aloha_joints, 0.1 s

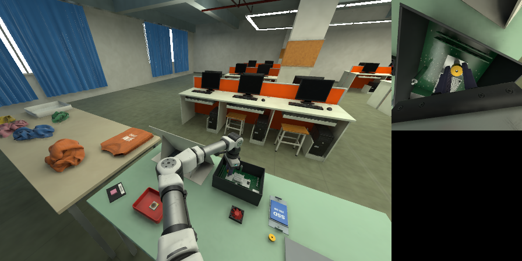R joints -31 85 90 80 95 89 -157, 826 -92 72, 0 0 -100, 95 31 0, 24. Torso joints 655. Base. Camera 259 15 671, 85 14 -51, 16 -99 0
[-0.549, 1.484, 1.574, 1.403, 1.653, 1.552, -2.745, 0.22, 0.655, 0.000, 0.000, 0.000]

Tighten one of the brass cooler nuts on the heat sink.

[-0.546, 1.495, 1.583, 1.401, 1.641, 1.547, -2.206, 0.00, 0.654, 0.000, 0.000, 0.000]
